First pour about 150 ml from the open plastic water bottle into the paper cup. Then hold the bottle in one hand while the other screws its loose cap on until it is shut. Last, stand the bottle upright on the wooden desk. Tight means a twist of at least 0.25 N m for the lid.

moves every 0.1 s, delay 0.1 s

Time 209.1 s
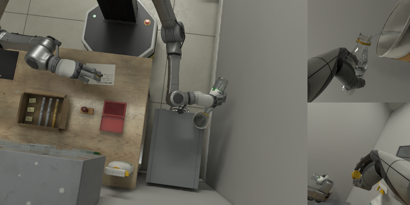C581 R444761315575562475555422472023t515529634i527569635m507568635r489546560e318775373 L579841308565564541424550542038t514479634i525429634m507421636r489416631e524820386

Lt503469492
Lt503469492
Lt503469492
Lt503469492
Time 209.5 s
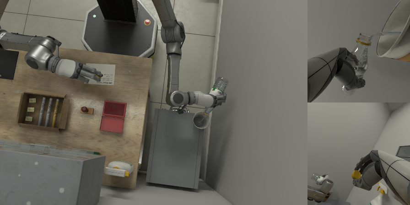C581 R444761315575562475555422472023t515529634i527569635m507568635r489546560e318775373 L579841308565564541424550542038t514479634i525429634m507421636r489416631e524820386

Lt503469492
Lt503469492
Lt503469492
Lt503469492
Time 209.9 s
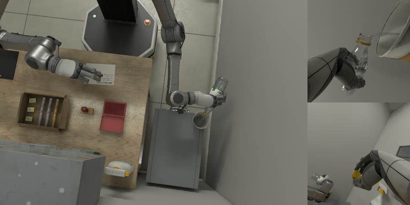C581 R444761315575562475555422472023t515529634i527569635m507568635r489546560e318775373 L579841308565564541424550542038t514479634i525429634m507421636r489416631e524820386

L499499501499500501500t503469492
L499501501497500502500t503469492
L500504501494500503500t503469492
L500506502492500504500t503469492
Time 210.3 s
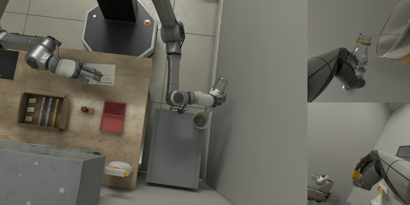C581 R444761315575562475555422472023t515529634i527569635m507568635r489546560e318775373 L579842308564566539423550541038t514479634i525429634m507421636r489416631e523820386

L499507502491500504500t503469492
L499507501490500505500t503469492
L499507500490500506500t503469492
L499506500490500505500t503469492
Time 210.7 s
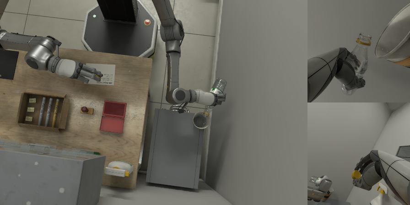C581 R444761315575562475555422472023t515529634i527569635m507568635r489546560e318775373 L579847308559575529420549534038t514479634i525429634m507421636r489416631e522822389

L499505500491500504500t503469492
L499504500493500504500t503469492
L498502500495500503500t503469492
L499500501497500501500t503469492
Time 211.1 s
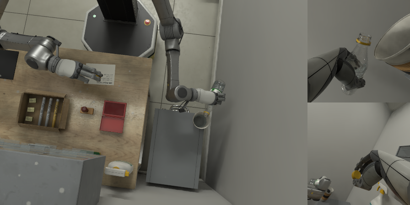C581 R444761315575562475555422472023t515529634i527569635m507568635r489546560e318775373 L579850307553582520417547529038t514479634i525429634m507421636r489416631e521823392

Lt503469492
Lt503469492
L499498500500500500500t503469492
Ri497489497 Lt503469492
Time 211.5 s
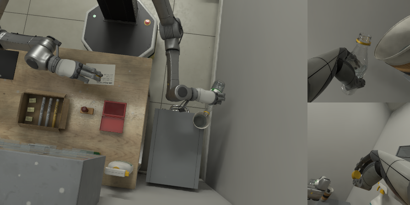C581 R444761315575562475555422472023t515529634i527569635m507568635r489546560e318775373 L579850307553583519416547528038t514479634i525429634m507421636r489416631e521824392

Lt503469492
Lt503469492
R499498501 L499496501t503469492
R499493501e500492499 L499491501t503469492e501493498
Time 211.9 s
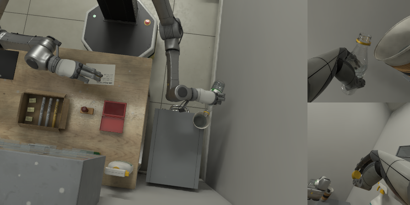C581 R444761315575562475555422472023t515529634i525570635m507568635r489546560e318775373 L579850307553583519416547528038t514479634i525429634m507421636r489416631e521824392

R499485502e500484499 L499484501t503469492e501484498
R499477502e500477499 L500476501t503469492e501478498
R499472502e500474498 L500471502t503469492e500477498
R499473502e500475498 L499472501t503469492e500478498
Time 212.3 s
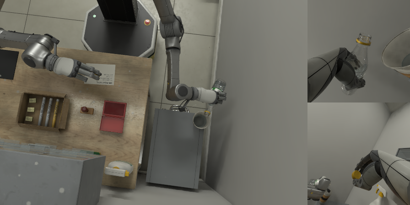C581 R444754315575562475555422472023t515529634i525570635m507568635r489546560e318770373 L579843307553583518416547528038t514479634i525429634m507421636r489416631e522819392

R500477501e500477499 L499477501t503469492e499478497
R499479501e500477499 L499478501t503469492e499478498
R499478501e500477499 L499477501t503469492e500478498
R499478502e500478499 L499477501t503469492e500479498
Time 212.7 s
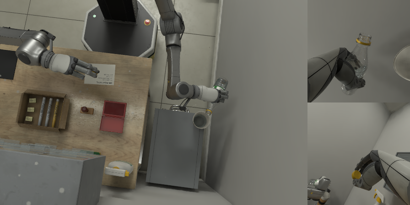C581 R444744315575562475555422472023t515529634i525570635m507568635r489546560e318760372 L578833307553583518416547528038t514479634i525429634m507421636r489416631e522809392

R500482502e500481500 L500482501t503469492e499479498
R499490502e500486501 L500489501t503469492e498483498
L499496501t503469492
Lt503469492
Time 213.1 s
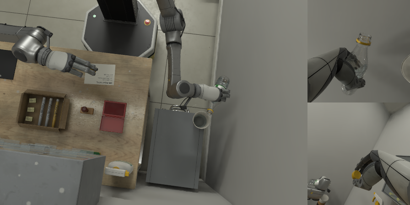C581 R444738315575562475555422472023t515529634i525570635m507568635r489546560e318753373 L579827307553583519416547527038t514479634i525429634m507421636r489416631e522801392

Lt503469492
Lt503469492
Lt503469492
L499498501498500501500t503469492
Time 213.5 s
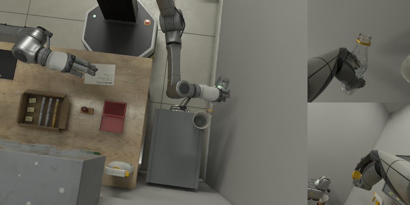C581 R444738315575562475555422472023t515529634i525570635m507568635r489546560e318753373 L579828307553583519416547528038t514479634i525429634m507421636r489416631e521801392

L500500500496501502500t503469492
L499503500494501503500t503469492
L499504501492500504500t503469492
L499505502491500505500t503469492
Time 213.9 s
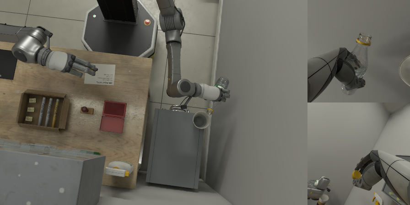C581 R444738315575562475555422472023t515529634i525570635m507568635r489546560e318753373 L578829306550586512415546525038t514479634i525429634m507421636r489416631e521802394

L499505502489500506500t503469492
R502499502501501502500 L500500502487500507500t503469492
R504499504502502504500 L500493502486500507500t503469492
R507499505503502506500 L490484504488502506500t503469492
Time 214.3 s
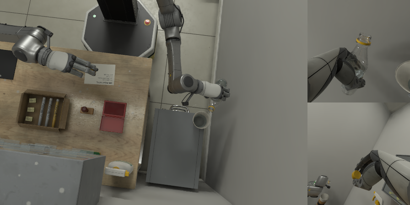C581 R444738315573563475556423470023t515529634i525570635m507568635r489546560e318753373 L578831306541591497410541518038t514479634i525429634m507421636r489416632e520804398

R508501505504502507500 L476476506492505504500t503469492
R509502505504501509500 L463474509494507504500t503469492r500505499e489508518
R511502506504499511500 L456477509494509504500t503469492e487508520
R514501505504497512500 L452482508494511504500t503469492e484508521
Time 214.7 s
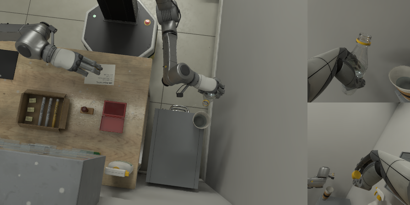C581 R448740317565573478564432465023t515529634i525570635m507568635r489546560e321750369 L567822308533593482409536520038t514479634i525429634m507421636r489416631e517807405

R514502503504494512500 L452484507494511505500t503469492e488506520
R513502501502492512500 L452484506493511506500t503469492e499503519
R511501500501491511500 L452483504493511506500t503469492e499503516
R510502499501490510500 L452483503494512507500t503469492e500502512
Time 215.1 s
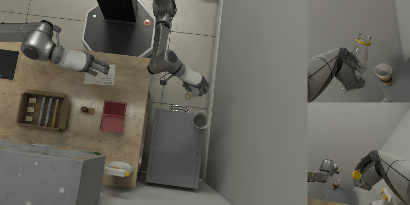C581 R454742318553584487578446469023t515529634i525570635m507568635r489546560e325734360 L547816310522592468410532530038t514479634i524429634m506421636r489416631e513809415

R508502498500489510500 L452482503494512507500t503469492e503500509
R507502497499489510500 L453482502494511507500t503469492e500500506
R507502497499489509500 L453482502494511508500t503469492i499513496e492502503
R505504497499489509500 L452482501494511509500t503469492e500500500
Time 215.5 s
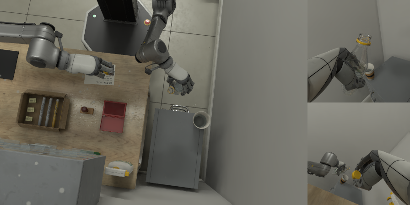C581 R457744316542590494589457482023t515529634i525570635m507568635r489546560e330713354 L526808310507590457413527542038t514479634i525429634m506421636r489416631e513810420

R504507497499489508500 L452482501495511509500t503469492e504499498
R503510498499488507500 L453482501495511509500t503469492e497500497
R501514500499487506500 L452483501495511510500t503469492e494501496
R500516501500486506500 L451484502495511510500t503469492e503500495
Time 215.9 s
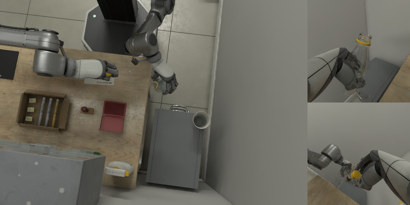C581 R458748315533595500594467499023t515529634i525570635m507568635r489546560e338709350 L506801310488586450418520553038t514479634i525430634m507421636r489416631e512810421

R500516503501486505500 L452486503495511510500t503469492e501500496
R502515503501487505500 L452490504495510511500t503469492e496501499
R503513503500487506500 L451492505495510512500t503469492e499500499
R503511504499487507500 L453497507496510512500t503469492r500504500e501500502
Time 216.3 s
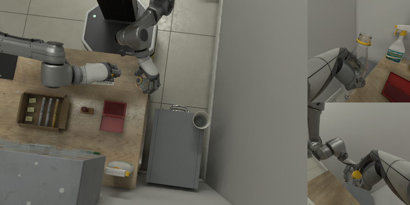C581 R459755316525597507595474518023t515529634i525570635m507568635r489546560e345715348 L485796311468579447423512563038t514479634i525430634m507421636r489416631e511811420

R503508503498487507500 L457503508497509511500t503469492e496501507
R502507502497488506500t503517496i499489497 L462507508498508509500t503469492e498501508
R502506502497488506500 L466510507498506508500t503469492e504500506
R502505502496488507500 L472512504498505506500t503469492e505499503
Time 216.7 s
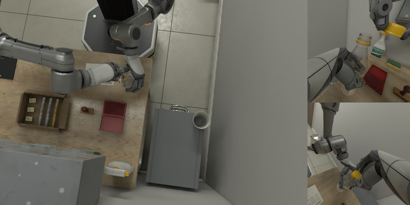C581 R459759316515599507592483536023t515529634i526569635m507568635r489546560e354715345 L467797314451570449430504572038t514479634i525430634m507421636r488416632e510811423

R502504502496488506500 L478512501499503504500t503469492e499500502
R502504502496489505500 L483509499500502503500t503469492
R501503502497491505500 L487507498t503469492
R500502502497492504500 L492504498t503469492
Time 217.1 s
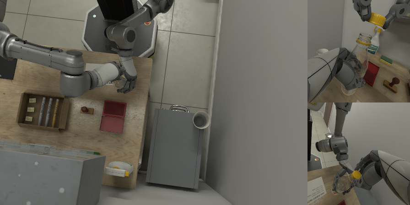C581 R460762316506600504585493552023t515529634i526569635m507568635r489546560e363714344 L458802314445567450433501574038t514479634i525430634m507421636r488416632e509811425

R499501502497494503500 Lt503469492
R500500502497495503500 L499499501t503469492
R500500502498496503500 Lt503469492
Lt503469492
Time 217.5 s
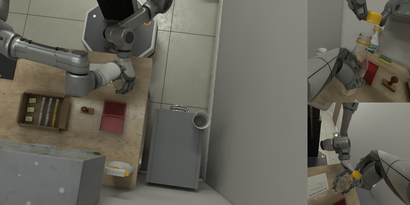C581 R460762316501600501581499559023t515529634i526569635m507568635r489546560e367713343 L457803313445567450433501574038t514479634i525430634m507421636r488416632e508811424

R499499502499499500500 Lt503469492
Lt503469492
Lt503469492
R499499501 Lt503469492r501505499
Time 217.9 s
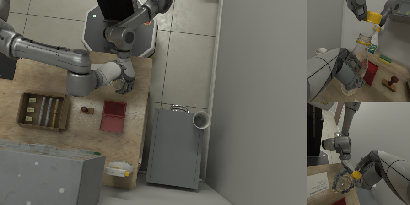C581 R460762317500600500580500560023t515529634i526569635m507568635r489546560e368712343 L457803313445567450433501574038t514479634i525430634m507421636r488416632e508811424

Lt503469492
R499500501t504523494i498487496m500491497 Lt503469492
R499502502t504530490i497484494m499488495 Lt503469492
R500504502501500500500t504530490i497483494 Lt503469492
